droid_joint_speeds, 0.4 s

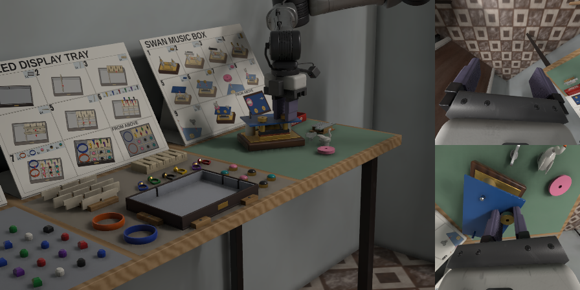R joints 43 79 -53 86 82 -80 -141, 442 -601 83, 0 0 -100, 56 83 0, 24. L joints 88 10 -82 91 88 -97 81, 497 -47 232, 0 0 -100, 0 -100 0, 94. Torso joints 367. Base. Camera 1998 -544 479, -95 -14 -29, -14 99 -3

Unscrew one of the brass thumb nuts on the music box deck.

[0.00, 0.00, 0.00, 0.00, 0.00, 0.00, -0.36, 0.63, 0.00, 0.00, 0.00, 0.00, 0.00, 0.00, 0.00, 0.00, 0.000, 0.000, 0.000, 0.000]
